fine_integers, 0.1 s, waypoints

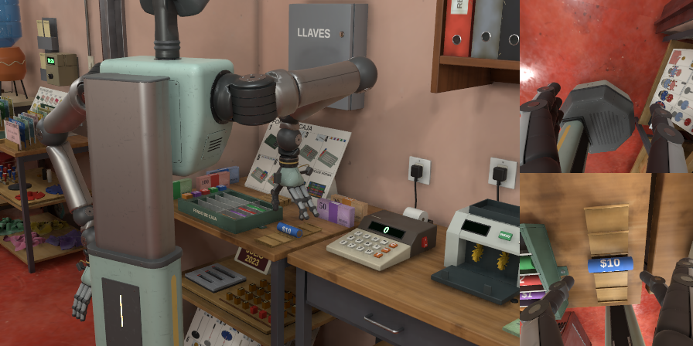R 455 -147 882, 0 0 -100, -35 -94 0, 98, tips 0 -58 145, 23 100 132, 0 57 146, -23 103 129. L 134 370 574, 0 0 -100, 97 -25 0, 126, tips 0 76 145, 23 -74 147, 0 -74 147, -23 -74 147. Base. Camera -1241 -949 1518, 85 45 -26, 47 -88 0
45469,-14696,88217,-30911,5580,27,9794,0,-5826,14488,2303,9956,13193,0,5738,14645,-2303,10265,12892,13373,37047,57378,-24846,-19189,-40,12610,0,7572,14487,2303,-7403,14656,0,-7403,14656,-2303,-7403,14656,0,0,0

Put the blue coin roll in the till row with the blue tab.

45139,-15374,87123,-30960,5689,96,9678,0,-5837,14496,2303,10222,12859,0,5617,14710,-2303,10271,12885,13424,37127,57319,-24910,-19154,-25,12610,0,7574,14486,2303,-7403,14656,0,-7403,14656,-2303,-7403,14656,10,50,-3
